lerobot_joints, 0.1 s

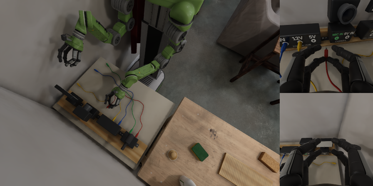R joints 0 -7 82 81 40 -118 130, 607 -197 345, 86 0 -50, 0 -100 0, 27, tips 18 -21 146, 18 21 146, -18 21 147, -18 -21 147. L joints -16 -25 58 79 12 -62 113, 626 58 62, 84 -17 -51, -20 -98 1, 26, tips 18 21 147, 18 -21 147, -18 -8 145, -18 9 145. Torso joints 619. Base. Camera 746 356 1007, -31 -17 -93, -56 83 4
{"right_j1.pos": -0.2, "right_j2.pos": -7.1, "right_j3.pos": 81.7, "right_j4.pos": 81.3, "right_j5.pos": 39.7, "right_j6.pos": -118.3, "right_j7.pos": 130.2, "right_grip.pos": 21, "right_thumb_x.pos": 18.4, "right_thumb_y.pos": -21.2, "right_thumb_z.pos": 146.5, "right_index_x.pos": 18.4, "right_index_y.pos": 21.5, "right_index_z.pos": 146.5, "right_middle_x.pos": -18.4, "right_middle_y.pos": 21.4, "right_middle_z.pos": 147.0, "right_ring_x.pos": -18.4, "right_ring_y.pos": -21.0, "right_ring_z.pos": 146.6, "left_j1.pos": -16.1, "left_j2.pos": -24.7, "left_j3.pos": 57.6, "left_j4.pos": 79.3, "left_j5.pos": 11.9, "left_j6.pos": -62.4, "left_j7.pos": 112.7, "left_grip.pos": 21, "left_thumb_x.pos": 18.4, "left_thumb_y.pos": 20.9, "left_thumb_z.pos": 146.9, "left_index_x.pos": 18.4, "left_index_y.pos": -21.2, "left_index_z.pos": 146.9, "left_middle_x.pos": -18.4, "left_middle_y.pos": -8.5, "left_middle_z.pos": 144.8, "left_ring_x.pos": -18.4, "left_ring_y.pos": 8.7, "left_ring_z.pos": 145.0, "t1.pos": 618.7, "forward.pos": 0.0, "left.pos": 0.0, "turn_left.pos": 0.0}

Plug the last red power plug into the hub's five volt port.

{"right_j1.pos": -0.2, "right_j2.pos": -7.1, "right_j3.pos": 81.7, "right_j4.pos": 81.4, "right_j5.pos": 39.7, "right_j6.pos": -118.3, "right_j7.pos": 130.2, "right_grip.pos": 21, "right_thumb_x.pos": 18.4, "right_thumb_y.pos": -21.2, "right_thumb_z.pos": 146.4, "right_index_x.pos": 18.4, "right_index_y.pos": 21.5, "right_index_z.pos": 146.4, "right_middle_x.pos": -18.4, "right_middle_y.pos": 21.6, "right_middle_z.pos": 146.9, "right_ring_x.pos": -18.4, "right_ring_y.pos": -21.6, "right_ring_z.pos": 146.6, "left_j1.pos": -16.4, "left_j2.pos": -22.0, "left_j3.pos": 57.1, "left_j4.pos": 76.9, "left_j5.pos": 3.1, "left_j6.pos": -63.8, "left_j7.pos": 122.8, "left_grip.pos": 21, "left_thumb_x.pos": 18.4, "left_thumb_y.pos": 20.9, "left_thumb_z.pos": 146.8, "left_index_x.pos": 18.4, "left_index_y.pos": -21.2, "left_index_z.pos": 146.9, "left_middle_x.pos": -18.4, "left_middle_y.pos": 6.7, "left_middle_z.pos": 137.2, "left_ring_x.pos": -18.4, "left_ring_y.pos": -6.4, "left_ring_z.pos": 137.3, "t1.pos": 618.7, "forward.pos": 0.0, "left.pos": 0.0, "turn_left.pos": 0.0}
